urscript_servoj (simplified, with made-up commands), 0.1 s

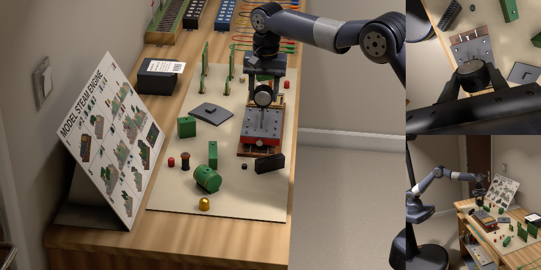R joints -13 58 35 1 87 -125, 670 148 1014, -1 1 -100, 66 75 0, 51. Torso joints 517. Base. Camera -583 1141 1904, 71 -45 -54, -54 -84 0
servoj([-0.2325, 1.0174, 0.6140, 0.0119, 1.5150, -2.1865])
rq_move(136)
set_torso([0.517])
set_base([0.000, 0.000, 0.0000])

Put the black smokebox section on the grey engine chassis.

servoj([-0.2328, 1.0211, 0.6214, 0.0122, 1.5028, -2.1863])
rq_move(159)
set_base([0.000, 0.000, 0.0001])
